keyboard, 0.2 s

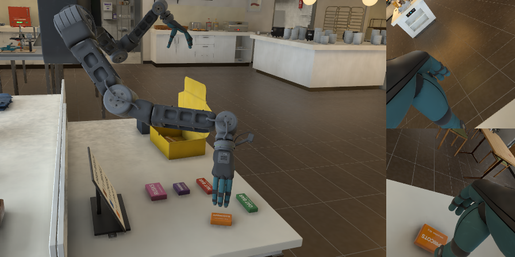R 119 543 980, -1 100 1, -12 1 -99, 70, tips 15 4 124, 21 89 125, 4 89 125, -12 89 122. L -66 196 1967, 0 100 0, -98 0 -19, 96, tips 15 12 123, 21 -106 124, 4 -106 125, -13 -107 122. Base. Camera 636, 1 32 95, 100 -4 0

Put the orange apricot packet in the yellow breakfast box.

R> s1
